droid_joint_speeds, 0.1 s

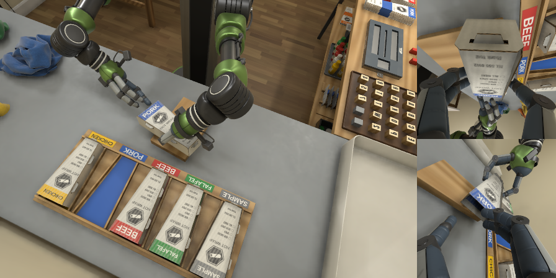R joints -26 17 71 43 -88 -38, 501 190 107, 12 94 -31, 60 18 78, 45, tips 0 -63 144, 12 -1 140, -12 0 140. L joints 32 8 94 45 -84 152, 503 336 107, -7 -47 -88, 99 -16 1, 61, tips 0 42 145, 12 -35 146, -12 -36 146. Torso joints 692. Base. Camera 722 564 676, -40 -21 -89, -59 80 7

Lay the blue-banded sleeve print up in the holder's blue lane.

[0.01, -0.08, 0.00, 0.01, 0.00, -0.01, 0.64, 0.000, 0.000, 0.000, 0.000, 0.000, 0.000, 0.000, 0.000, 0.000, -0.37, 0.18, 0.10, -0.37, -0.36, -0.75, 0.64, 0.000, 0.000, 0.000, 0.000, 0.000, 0.000, 0.000, 0.000, 0.000, 0.000, 0.000, 0.000, 0.00]
